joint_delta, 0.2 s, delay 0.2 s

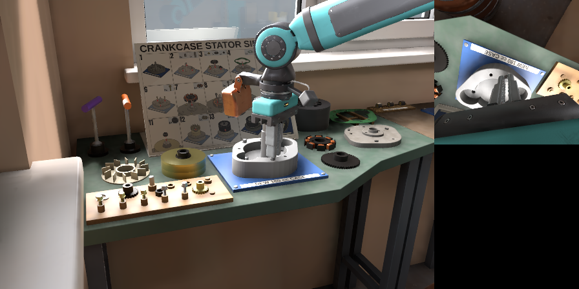R joints 12 -1 115 0 66 18, 606 -120 70, 0 0 -100, 50 87 0, 8. Base. Camera 611 690 396, 14 -92 -36, -99 -14 -1

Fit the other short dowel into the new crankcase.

R500510516500474500492 B500500500
